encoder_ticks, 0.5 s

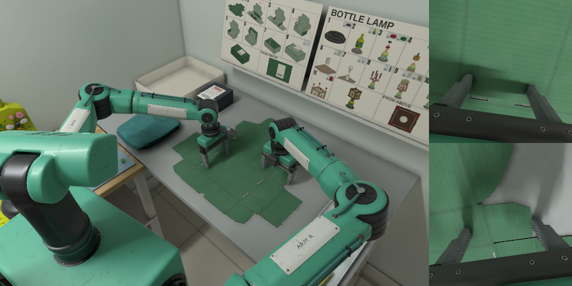R joints 96 24 -105 78 99 -77 64, 682 -111 14, 1 3 -100, -20 -98 -3, 101. L joints 96 31 -104 90 101 -74 -45, 629 115 16, -2 -14 -99, -98 19 0, 91. Torso joints 448. Base. Camera -18 -377 837, 58 45 -67, 57 -82 -5
3143,2319,848,2937,3171,1175,2777,101,3138,2404,869,3071,3193,1210,1541,91,448,0,0,2048

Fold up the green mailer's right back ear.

3180,2291,870,2914,3207,1143,2779,100,3127,2404,864,3072,3185,1226,1541,90,445,0,0,2048
